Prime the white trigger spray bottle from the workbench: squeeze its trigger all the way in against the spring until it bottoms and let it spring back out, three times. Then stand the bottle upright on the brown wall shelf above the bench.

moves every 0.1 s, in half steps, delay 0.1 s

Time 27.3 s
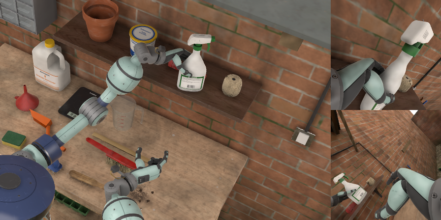C547 R528839515516511598599494485054t515500624i515593625m506543574r490540566e510824394 L566818604578552464458502409054t517487624i521417626m505420625r487423621e467857577

Lt501467493r501503500
hold
L498510500t500475496i499516498m500510498r500502500
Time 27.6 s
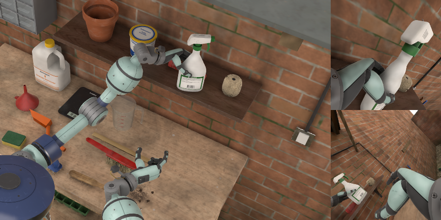C547 R528839515516511598599494485054t515500624i515593625m506543574r490540566e510824394 L566818604578552464457502410054t517487624i521417626m505420625r487424621e467858577

L498508500t500491500i500505500m500503500r500501500
L498506502t501500500i500499500m500499500r499500500
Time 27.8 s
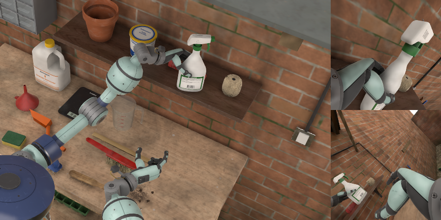C547 R528839515516511598599494485054t515500624i515593625m506543574r490540566e510824394 L566818604578552464458502409055t517488624i521417626m505419625r487424621e467858577

Lt501500500r500499500
L494506500t500499500i500499500m500499500r500498500
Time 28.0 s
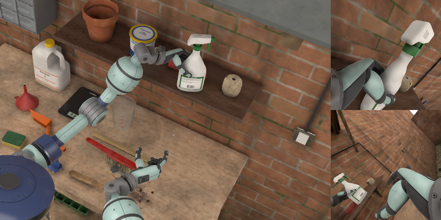C547 R528839515516511598599494485054t515500624i515593625m506543574r490540566e510824394 L566818604577552464458501409057t517490624i521416626m505419625r487424621e467857577

L482500501t499500500i500499500m500499500r500498500
L468494506t499502500i500497500m500497500r500496500
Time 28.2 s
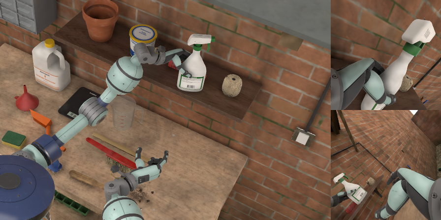C547 R528839516516511598599494485054t515500624i515593625m506543574r490540566e510824394 L566819604577553464458501409058t518490624i521416626m505418625r487422621e467857577

L451488510t498507500i500494500m500494500r500491500
L437484511t498510500i500491500m500491500r500487500
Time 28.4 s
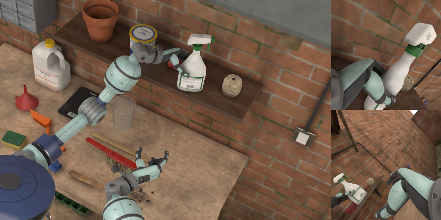C547 R529839516516511598599494485054t515500624i515593625m506543574r490540566e510824394 L562818605577553464458501409064t517493625i521412626m505415625r487418621e465859579

L425480512t498510500i500490500m500489500r500486500
L418480508500500500500t499509500i500490500m500489500r500488500
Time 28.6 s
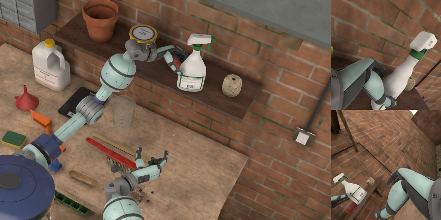C547 R528839516516511598599494485054t515500624i515593625m506543574r490540566e510824394 L556816606577553465458501409075t516499625i521407626m505410625r487411622e463859581

L419480494t500508500m499490500r500491500
L424482478i500496500r500494500
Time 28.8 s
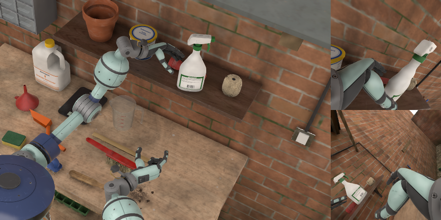C547 R528839516516511598599494485054t515500624i515593625m506543574r490540566e510824394 L546814607578553465458501409091t515506625i521399626m504401625r487401622e459861585

L431482463
L437486459i499500500
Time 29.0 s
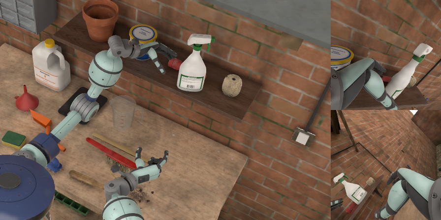C547 R528839516516511598599494485054t515500624i515593625m506543574r490540566e510824394 L540813605578552465458501409095t515508624i521398625m504399625r487399622e457862586

L445488460
L453488467
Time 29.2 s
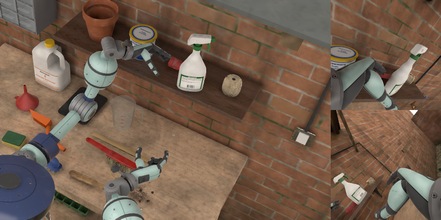C547 R528839516516511598599494485054t515500624i515593625m506543574r490540566e510824394 L533811599578552465458501409094t515508624i521399626m504398625r487399622e455864587

L464490475
L472492480
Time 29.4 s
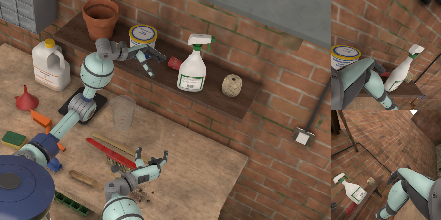C547 R528839516516511598599494485054t515500624i515593625m506543574r490540566e510824394 L530810597578552465458501409095t515508624i521399626m504398625r487399622e455864588

L483496487
hold
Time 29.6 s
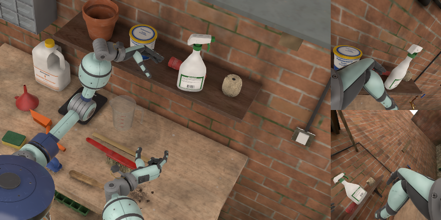C547 R528839516516511598599494485054t515500624i515593625m506543574r490540566e510824394 L528810595577553465458501409095t515508624i521398626m504398625r487399622e454864588

hold
hold
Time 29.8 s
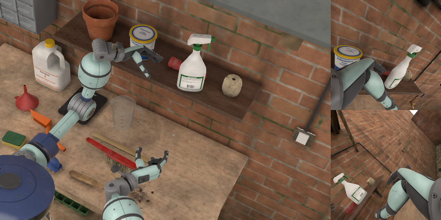C547 R528839516516511598599494485054t515500624i515593625m506543574r490540566e510824394 L528810595577553465458501409095t515508624i521398626m504398625r487399622e454864588

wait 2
L498500500
hold
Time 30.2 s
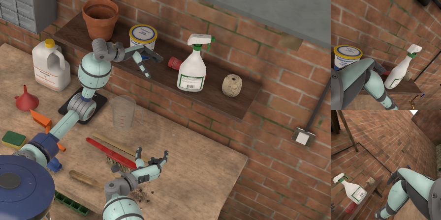C547 R528839516516511598599494485054t515500624i515593625m506543574r490540566e510824394 L528810595577553465458501409095t515508624i521398626m504398625r487399622e454864588

hold
hold
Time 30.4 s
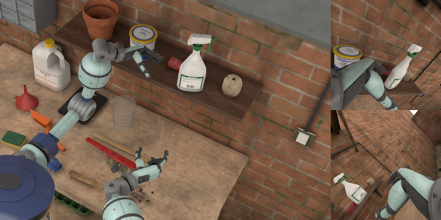C547 R528839516516511598599494485054t515500624i515593625m506543574r490540566e510824394 L528810595577553465458501409095t515508624i521398626m504398625r487399622e454864588

hold
hold
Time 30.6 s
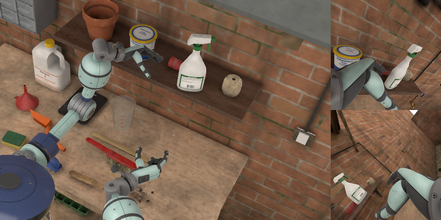C547 R528839516516511598599494485054t515500624i515593625m506543574r490540566e510824394 L528810595577553465458501409095t515508624i521398626m504398625r487399622e454864588

hold
hold
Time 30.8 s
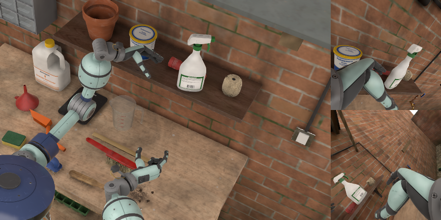C547 R528839516516511598599494485054t515500624i515593625m506543574r490540566e510824394 L528810595577553465458501409095t515508624i521398626m504398625r487399622e454864588

hold
hold
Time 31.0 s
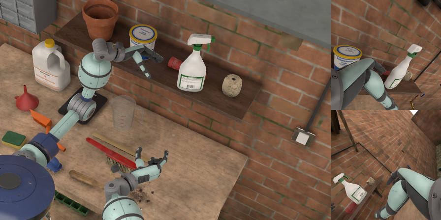C547 R528839516516511598599494485054t515500624i515593625m506543574r490540566e510824394 L528810595577553465458501409095t515508624i521398626m504398625r487399622e454864588

hold
hold
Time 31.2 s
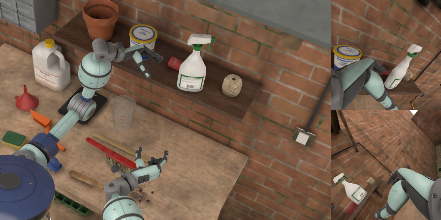C547 R528839516516511598599494485054t515500624i515593625m506543574r490540566e510824394 L528810595577553465458501409095t515508624i521398626m504398625r487399622e454864588

done
